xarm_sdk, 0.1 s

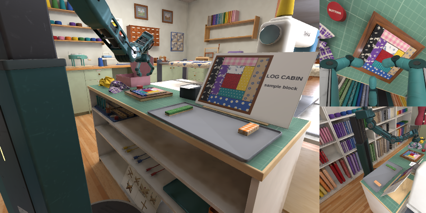R 639 98 123, 0 1 -100, -53 -85 -1, 47, tips 0 -32 136, 28 16 136, -27 16 136. Base. Camera -315 -451 261, 87 39 -31, 41 -91 -1
arm.set_servo_cartesian([639.3, 97.8, 123.4, -179.6, 0.0, -32.1])
arm.set_gripper_position(273)
arm.move_thumb(0.0, -32.4, 136.4)
arm.move_index(27.8, 16.0, 136.3)
arm.move_middle(-27.5, 15.9, 136.4)
base.move(0.0, 0.0, 0.0)

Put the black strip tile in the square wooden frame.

arm.set_servo_cartesian([635.1, 94.4, 142.3, -179.9, 0.2, -32.1])
arm.set_gripper_position(275)
arm.move_thumb(0.0, -32.9, 136.9)
arm.move_index(27.3, 15.7, 136.2)
arm.move_middle(-27.5, 15.8, 135.9)
base.move(-0.1, 0.0, 0.0)
